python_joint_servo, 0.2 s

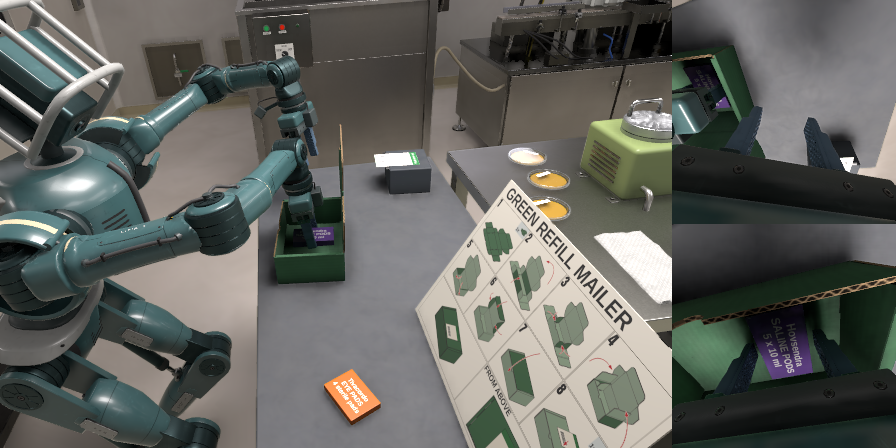R joints 100 -1 -97 73 -87 84 -103, 492 75 20, 15 -1 -99, 5 100 -1, 68. L joints 112 51 -92 97 101 -92 23, 497 237 142, 19 -9 -98, 40 92 -1, 52. Torso joints 257. Base. Camera 522 -849 648, 2 84 -55, 100 -6 -5
right.servo_j([1.744, -0.018, -1.698, 1.278, -1.515, 1.468, -1.806])
right.gripper.move(0.068)
left.servo_j([1.952, 0.887, -1.602, 1.685, 1.764, -1.604, 0.409])
left.gripper.move(0.052)
torso.move(0.257)
base.move(0.000, 0.000, 0.000)

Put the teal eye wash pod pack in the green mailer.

right.servo_j([1.751, -0.019, -1.693, 1.274, -1.509, 1.476, -1.800])
